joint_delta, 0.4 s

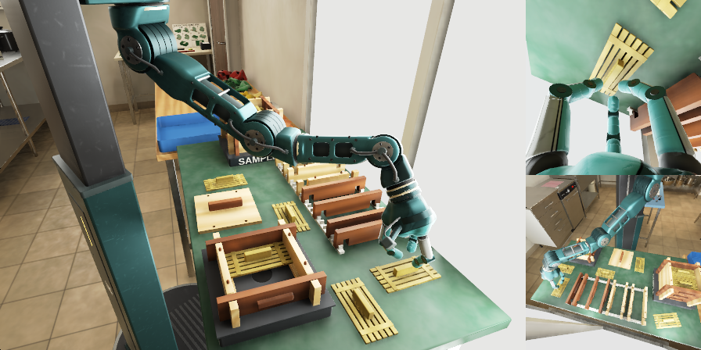R joints 68 53 45 -23 -63 -124, 310 -605 59, 21 -10 -97, 43 90 0, 25, tips 0 -27 152, 15 9 153, -15 9 152. Torso joints 660. Base. Camera -263 -769 562, 58 64 -50, 73 -68 -2

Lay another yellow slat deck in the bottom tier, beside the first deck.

R500500489498509505501i500500499m500500499 B500500500
